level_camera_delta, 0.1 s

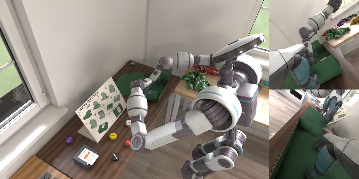R 187 1340 1450, -5 100 4, -73 -1 -69, 95, tips 21 0 153, 30 115 154, 6 116 154. L 128 1247 1300, 13 96 25, -43 28 -86, 35, tips 22 -20 140, 23 -96 141, 8 -55 93. Base. Camera 1361, 1 69 72, 100 -1 0

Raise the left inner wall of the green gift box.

R501518501501500499499t500502501i500501500m500500500 L470508480512500493499t501499500i500501499m500501500 B500500500
